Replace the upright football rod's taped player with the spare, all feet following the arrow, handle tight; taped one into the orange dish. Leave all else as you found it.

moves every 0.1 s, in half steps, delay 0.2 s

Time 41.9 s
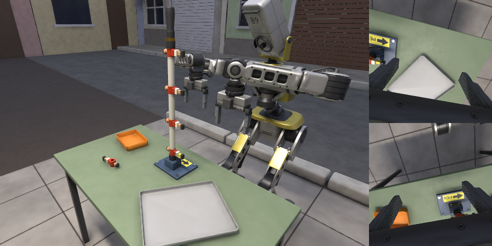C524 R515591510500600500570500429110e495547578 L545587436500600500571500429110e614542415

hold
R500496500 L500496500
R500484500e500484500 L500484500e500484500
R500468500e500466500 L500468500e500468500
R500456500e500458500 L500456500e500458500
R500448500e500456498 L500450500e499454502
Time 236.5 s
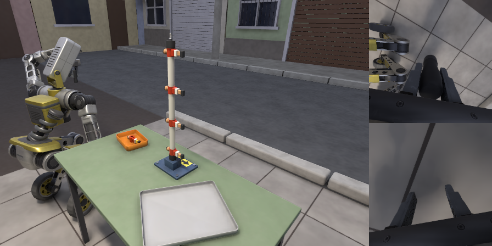C524 R388793571500600500485500401053e372676539 L289597683500600500548500588031e223564666

B500500466
B500500456
R500500498 L502500500 B499500446
L502500500 B499500438
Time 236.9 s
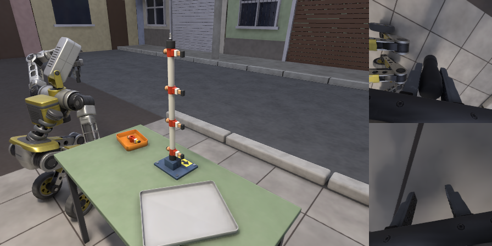C524 R388793566500600500479500402053e369676535 L296597684500600500554500584031e228564671

R498500500500502500500 B500500432
Re492502502 B500500428
B500500425
R500500498 B500500424
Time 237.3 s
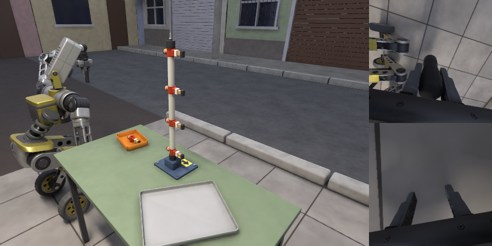C524 R383793549500600500460500408053e359675523 L315597683500600500568500573031e247564683

B500500425
B500500428
B500500433
B500500439
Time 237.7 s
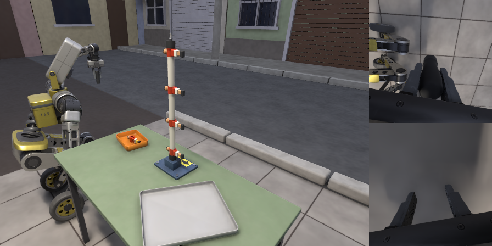C524 R373793530500600500440500420053e344676510 L339597676500600500583500555031e272564692

B500500448
B500500457
R502500501 B500500468
B500500479
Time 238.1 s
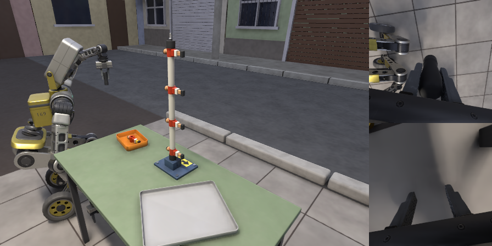C524 R364793518500600500427500431053e330676503 L354597668500600500592500540031e293564695

L498500500 B500500490
R500500502500498500500
hold
R500500500
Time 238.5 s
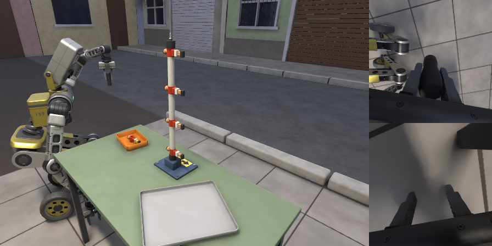C524 R358793513500600500421500438053e324676501 L362597662500600500595500532031e302564695

hold
hold
R500500500 B503500501
B513500503
B528500506
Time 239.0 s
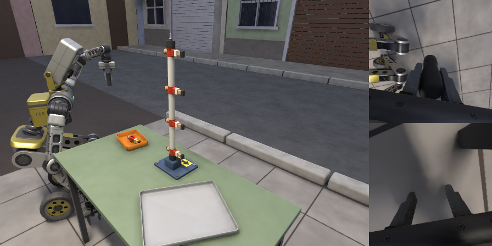C524 R358793513500600500422500437053e324676501 L362597662500600500595500532031e301564695

B542500510
B550501512
B552501512
B547500511
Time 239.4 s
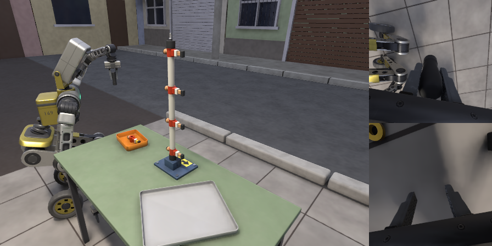C524 R373793520500600500424500436053e336676506 L373597669500600500594500534031e309564699

B537500509
B522500505
hold
hold
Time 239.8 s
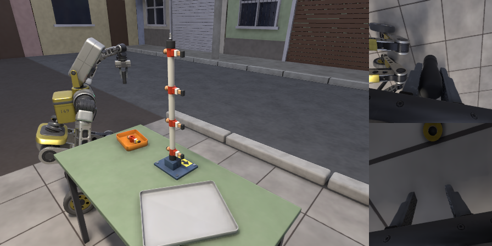C524 R392793529500600500426500433053e358676515 L388597679500600500593500537031e324564707

hold
hold
hold
R506498484495500497500
